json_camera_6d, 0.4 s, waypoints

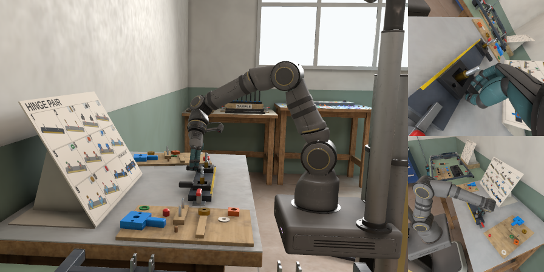R -32 99 1209, -14 98 14, -8 13 -99, 13, tips 14 27 104, 21 52 105, 5 53 105. Base. Camera 327, 2 -99 -17
{"arm": {"position": [-0.032, 0.099, 1.209], "rotation": [0.987, 0.151, -0.062, -0.082, 0.132, -0.988], "gripper": 0.013, "thumb": [0.014, 0.027, 0.104], "index": [0.021, 0.052, 0.105], "middle": [0.005, 0.053, 0.105]}, "base": [0.000, 0.000, 0.000]}

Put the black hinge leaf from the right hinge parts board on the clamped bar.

{"arm": {"position": [-0.032, 0.088, 1.207], "rotation": [0.987, 0.151, -0.062, -0.082, 0.131, -0.988], "gripper": 0.018, "thumb": [0.013, 0.024, 0.104], "index": [0.021, 0.055, 0.105], "middle": [0.006, 0.056, 0.105]}, "base": [0.000, 0.000, 0.000]}
